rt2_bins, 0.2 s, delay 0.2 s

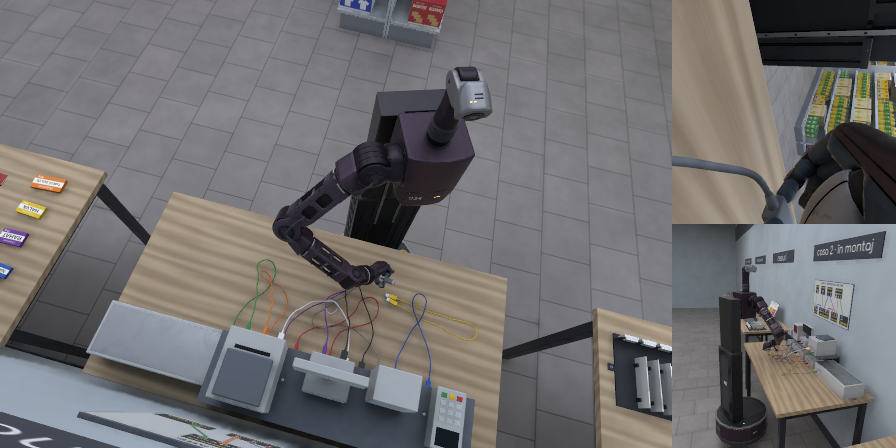R 236 -61 868, 37 61 -70, -86 51 -1, 8, tips 15 21 91, 15 47 92, 5 37 62, -8 34 55, -18 33 50. Base. Camera 631 -369 2210, -42 10 -90, 11 99 6

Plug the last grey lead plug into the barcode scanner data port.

0 144 127 145 129 127 104 255 127 130 127 128 126 127 128 128 126 128 128 128 129 128 127 128 128 128
